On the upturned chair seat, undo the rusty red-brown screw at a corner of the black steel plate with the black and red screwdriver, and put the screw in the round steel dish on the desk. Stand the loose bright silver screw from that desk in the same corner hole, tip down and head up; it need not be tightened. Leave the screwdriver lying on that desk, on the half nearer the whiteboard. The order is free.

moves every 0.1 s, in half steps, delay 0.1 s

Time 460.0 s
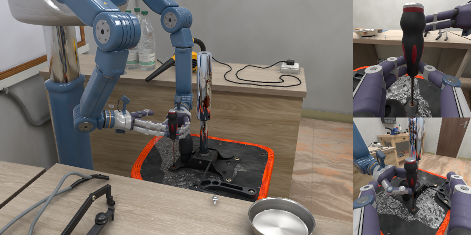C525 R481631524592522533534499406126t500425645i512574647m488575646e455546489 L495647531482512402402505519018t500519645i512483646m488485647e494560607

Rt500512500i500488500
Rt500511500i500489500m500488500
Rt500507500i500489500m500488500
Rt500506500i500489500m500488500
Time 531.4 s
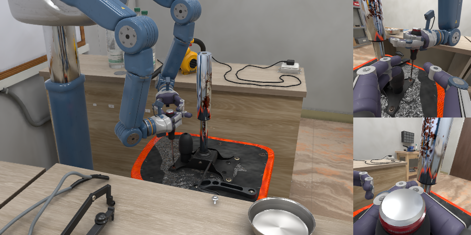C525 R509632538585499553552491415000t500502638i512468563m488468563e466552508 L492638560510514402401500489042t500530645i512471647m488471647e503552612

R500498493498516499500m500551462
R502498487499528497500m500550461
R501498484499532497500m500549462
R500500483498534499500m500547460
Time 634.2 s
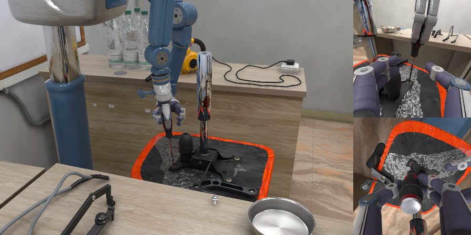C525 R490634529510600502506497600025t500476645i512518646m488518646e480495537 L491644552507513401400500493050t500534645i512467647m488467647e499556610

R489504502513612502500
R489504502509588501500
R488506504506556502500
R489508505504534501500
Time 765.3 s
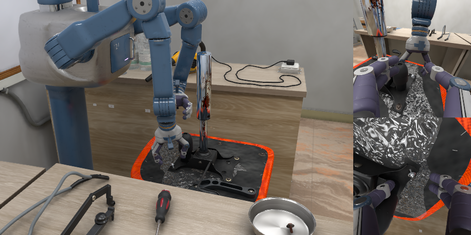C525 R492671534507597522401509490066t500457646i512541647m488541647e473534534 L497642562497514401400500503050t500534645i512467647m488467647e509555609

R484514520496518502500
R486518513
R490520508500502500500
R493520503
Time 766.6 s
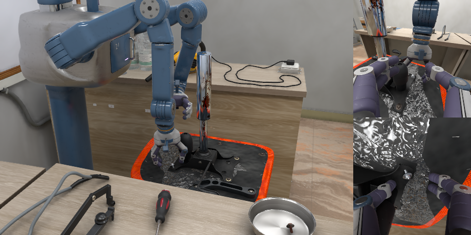C525 R491677535507598518400507500059t500461646i512537647m488537647e476539538 L497642562497514401400500503050t500534645i512467647m488467647e509555609

Rt500505500i500495500m500495500
Rt500505500i500495500m500495500
Rt500505500i500495500m500495500
Rt500505500i500495500m500495500
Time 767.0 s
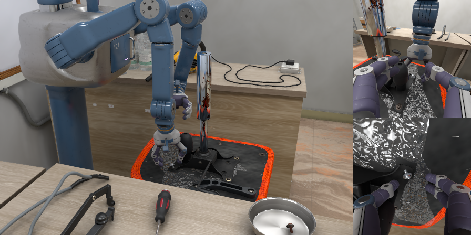C525 R491677535507598518400507500048t500467646i512532647m488532647e476539538 L497642562497514401400500503050t500534645i512467647m488467647e509555609

Rt500505500i500495500m500495500
Rt500506500i500495500m500495500
Rt500506500i500495500m500495500
Rt500506500i500495500m500495500
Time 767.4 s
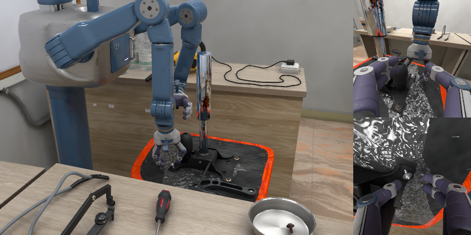C525 R491677535507598518400507500036t500473646i512526647m488526647e476539538 L497642562497514401400500503050t500534645i512467647m488467647e509555609

Rt500506500i500495500m500495500
Rt500506500i500495500m500495500
Rt500506500i500495500m500495500
Rt500506500i500495500m500495500
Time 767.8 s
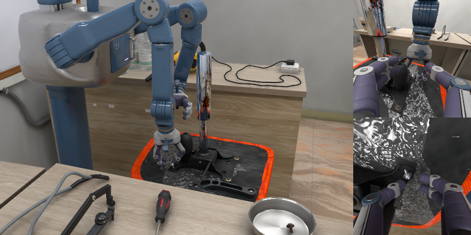C525 R491677535507598518400507500024t500480646i512521647m488521647e476539538 L497642562497514401400500503050t500534645i512467647m488467647e509555609

Rt500506500i500495500m500495500
Rt500506500i500495500m500495500
Ri500495500m500495500
Ri500495500m500495500
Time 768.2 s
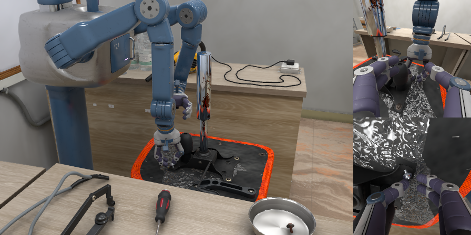C525 R491677535507598518400507500012t500487646i512516647m488516647e476539538 L497642562497514401400500503050t500534645i512467647m488467647e509555609

Rt500503499i500498499m500498499
Rt500505498i500496499m500496499
Rt500499500i500498500m500498500
hold
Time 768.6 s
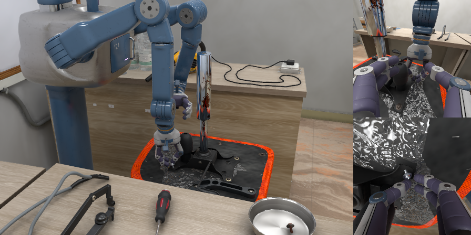C525 R491677535507598518400507500001t500492645i512510646m488510646e476539538 L497642562497514401400500503050t500534645i512467647m488467647e509555609

Rt500497501
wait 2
R491500503
R493500500
R494500498
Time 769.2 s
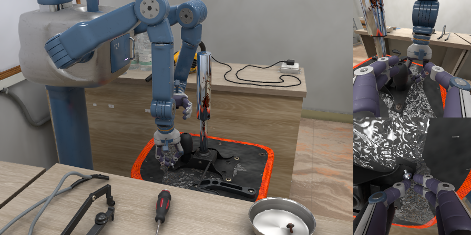C525 R491677535507598518400507500004t500489645i512510647m488510647e476539537 L497642562497514401400500503050t500534645i512467647m488467647e509555609

R493500500
hold
R491498503
R492498502
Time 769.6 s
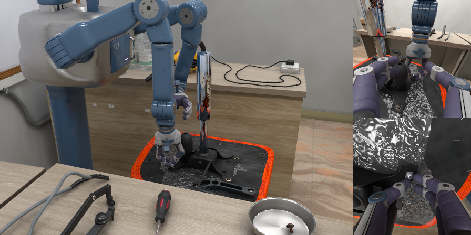C525 R492676534507598518400507500004t500489645i512510647m488510647e475538536 L497642562497514401400500503050t500534645i512467647m488467647e509555609

R492500502
R493500503
hold
R491500503
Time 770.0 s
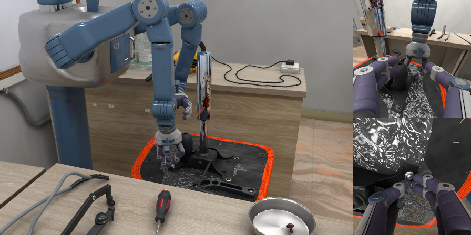C525 R493676533507598518400507500004t500489645i512510647m488510647e475538535 L497642562497514401400500503050t500534645i512467647m488467647e509555609

R489502505
hold
hold
hold
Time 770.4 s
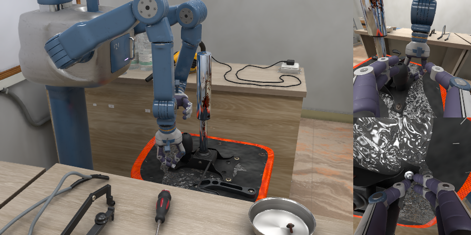C525 R493676533507598518400507500004t500489645i512510647m488510647e475538535 L497642562497514401400500503050t500534645i512467647m488467647e509555609

Ri500499500
R488504506
R488506506
R488506506
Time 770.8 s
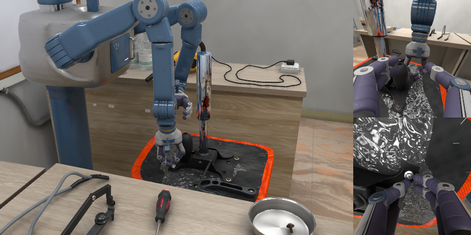C525 R493676533507598518400507500004t500489645i512510647m488510647e475538535 L497642562497514401400500503050t500534645i512467647m488467647e509555609

R487504508
R483502510
Ri500501500
hold
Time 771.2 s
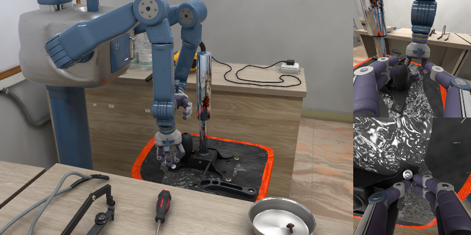C525 R492676534507598518400507500004t500489645i512509647m488510647e475538535 L497642562497514401400500503050t500534645i512467647m488467647e509555609

hold
R488494506
R487488508t500498500i500502500m500502500
R490482508504496498500
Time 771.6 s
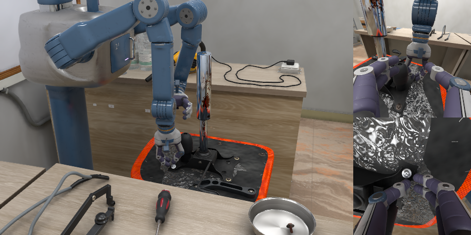C525 R492675534507598518400507500005t500488646i512511647m488510647e475537536 L497642562497514401400500503050t500534645i512467647m488467647e509555609

R491480503505490496500t500494500i500505500m500506500
R493484495507484493500
R494492491511478491500
R496498488514474490500t500499500i500502500
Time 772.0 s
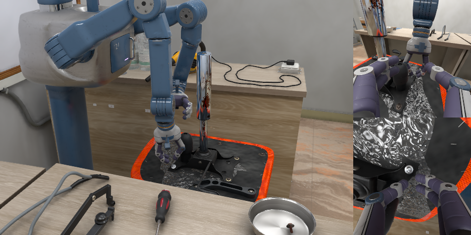C525 R492672533508597523401510492014t500483646i512515647m488515647e473534532 L497642562497514401400500503050t500534645i512467647m488467647e509555609

R500498486515472489500
R502500487514472487500
R500502486512474489500
R500504486512476489500
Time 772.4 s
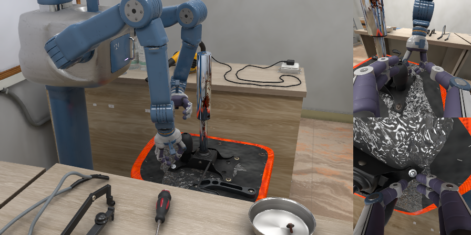C525 R493671529510593535406521472016t500483646i512516647m488516647e468537513 L497642562497514401400500503050t500534645i512467647m488467647e509555609

R502504487511476491500
R502508494507484493500
R501512503503490495500
R499514509
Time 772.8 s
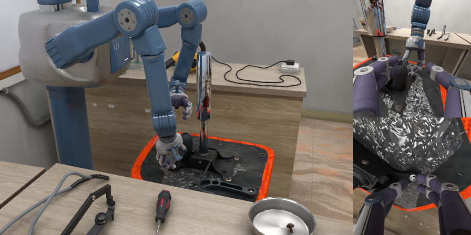C525 R494673527510590542411527462016t500483646i512516647m488516647e467540506 L497642562497514401400500503050t500534645i512467647m488467647e509555609

R499514509
R496512509
R497508508
hold
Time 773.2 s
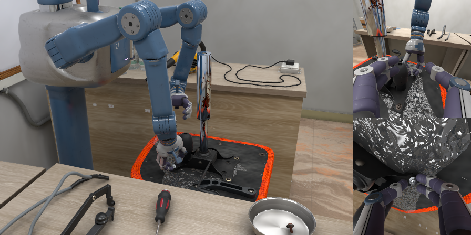C525 R494675528510590542412527462016t500483646i512516647m488516647e469542507 L497642562497514401400500503050t500534645i512467647m488467647e509555609

R497500505
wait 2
Rt500501500m500499500
R497502505t500504499i500497499m500497499
Rt500505500i500495500m500495500
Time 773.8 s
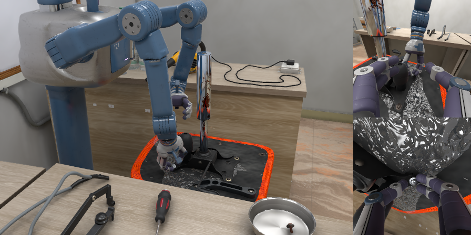C525 R495676528510590542412527462014t500484645i512516646m488515646e469543508 L497642562497514401400500503050t500534645i512467647m488467647e509555609

Rt500505500
Rt500504500i500496500m500496500
Rt500505500i500495500m500495500
Rt500502500i500495500m500495500
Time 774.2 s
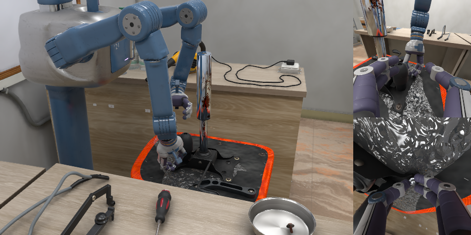C525 R495676528510590542412527462004t500489645i512511647m488510646e469543508 L497642562497514401400500503050t500534645i512467647m488467647e509555609

Rt500499500i500495500m500495500
Ri500494500m500495500
Rt500504499i500497499m500498499
Rt500507498i500497498m500498499
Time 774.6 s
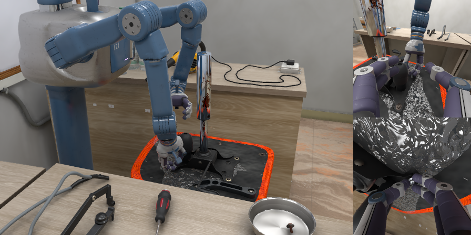C525 R495676528510590542412527462002t500488646i512508647m488506647e469543508 L497642562497514401400500503050t500534645i512467647m488467647e509555609

hold
R497502505t500506498i500497498m500498499
hold
hold
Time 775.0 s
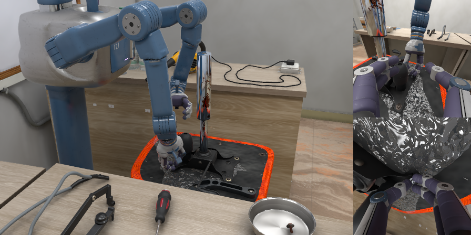C525 R495676528510590542412527462000t500492645i512509647m488507646e469543508 L497642562497514401400500503050t500534645i512467647m488467647e509555609

R497500505497504501500i500496499
R494498505492506504500
R494496508485510507500t500503499m500498499
R495496511479514510500i500497499
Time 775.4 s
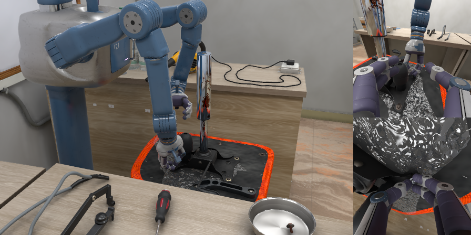C525 R494675528508592537409523464000t500492645i512509647m488507646e470541512 L497642562497514401400500503050t500534645i512467647m488467647e509555609

R495498514473516511500
R494498515473518511500
R493498517472518509500
R491500516472518509500
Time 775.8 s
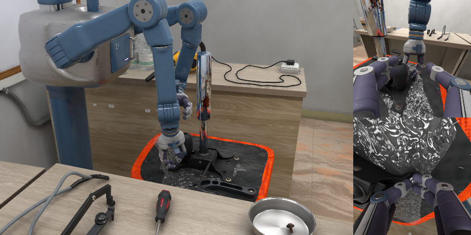C525 R495675529504598520405510472000t500491645i512509647m488507646e473538525 L497642562497514401400500503050t500534645i512467647m488467647e509555609

R491500516475516507500
R490500515481514506500
R488500511491508503500
hold
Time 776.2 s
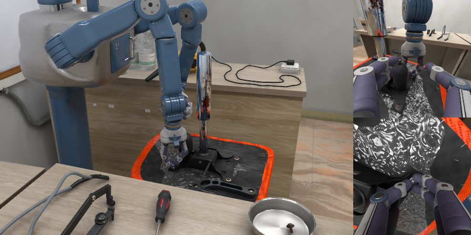C525 R495675531500600503402500481000t500491645i512509647m488507646e475538545 L497642562497514401400500503050t500534645i512467647m488467647e509555609

R487500508500500500500
hold
hold
hold
